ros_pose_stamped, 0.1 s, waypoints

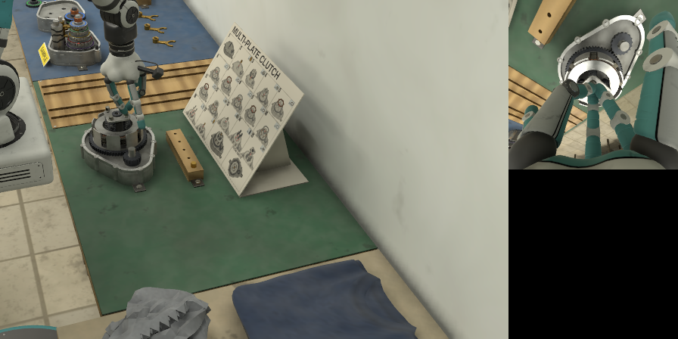R 388 236 955, 0 1 -100, -98 18 0, 0, tips 0 -7 145, 102 -33 138, 8 2 150, -4 6 149, -102 -33 138. Base. Camera 62 -1268 1859, 34 74 -58, 92 -38 6
pose: {position: {x: 0.3876, y: 0.2357, z: 0.9552}, orientation: {x: -0.640, y: 0.769, z: 0.002, w: 0.002}}
gripper: {position: 0.0000}
thumb: {thumb_x: 0.0000, thumb_y: -0.0071, thumb_z: 0.1451}
index: {index_x: 0.1019, index_y: -0.0332, index_z: 0.1382}
middle: {middle_x: 0.0080, middle_y: 0.0022, middle_z: 0.1497}
ring: {ring_x: -0.0043, ring_y: 0.0057, ring_z: 0.1489}
little: {little_x: -0.1017, little_y: -0.0333, little_z: 0.1382}
base: {forward: 0.0000, left: 0.0000, turn_left: 0.000}

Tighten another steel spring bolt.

pose: {position: {x: 0.3889, y: 0.2361, z: 0.9550}, orientation: {x: -0.821, y: 0.571, z: -0.002, w: 0.001}}
thumb: {thumb_x: 0.0000, thumb_y: -0.0059, thumb_z: 0.1444}
index: {index_x: 0.1013, index_y: -0.0331, index_z: 0.1386}
middle: {middle_x: 0.0002, middle_y: 0.0005, middle_z: 0.1476}
ring: {ring_x: -0.0005, ring_y: 0.0016, ring_z: 0.1456}
little: {little_x: -0.1020, little_y: -0.0335, little_z: 0.1380}
base: {forward: -0.0003, left: -0.0002, turn_left: 0.000}
